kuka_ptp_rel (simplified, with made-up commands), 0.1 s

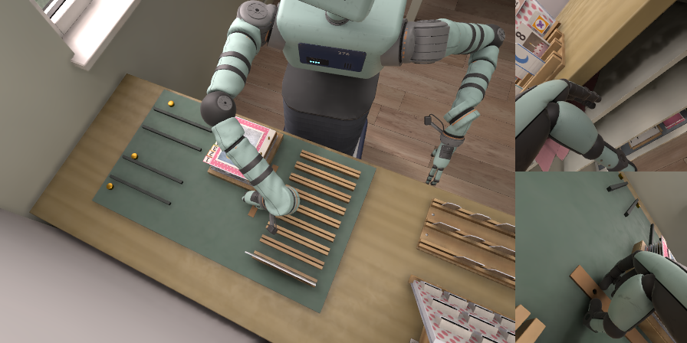R joints 110 29 -108 71 -121 120 -63, 556 -130 770, -8 1 -100, -17 -99 0, 7, tips 14 25 90, 15 53 91, 5 37 55. L joints -35 43 22 143 58 -66 35, 287 384 720, -1 0 -100, -100 0 1, 81, tips 13 10 103, 18 -89 104, 3 -90 105. Torso joints 140. Base. Camera 832 64 1832, -33 -19 -92, -27 96 -10

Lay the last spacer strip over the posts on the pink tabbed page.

R: PTP_REL {A1 0.07, A2 -0.48, A3 -0.29, A4 -1.06, A5 -0.45, A6 -0.32, A7 0.17}
R: GRIP(0.0)
